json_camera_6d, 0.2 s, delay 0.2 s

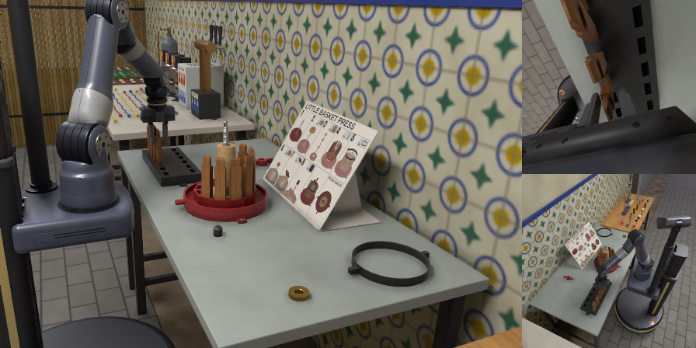R -360 -117 1718, -3 94 33, 92 -11 38, 32. Base. Camera 587, 3 -94 -33
{"arm": {"position": [-0.360, -0.117, 1.718], "rotation": [-0.396, -0.314, 0.863, 0.918, -0.109, 0.381], "gripper": 0.032}, "base": [0.000, 0.000, 0.000]}

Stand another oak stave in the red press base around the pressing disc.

{"arm": {"position": [-0.360, -0.117, 1.718], "rotation": [-0.396, -0.314, 0.863, 0.918, -0.109, 0.381], "gripper": 0.007}, "base": [0.000, 0.000, 0.000]}
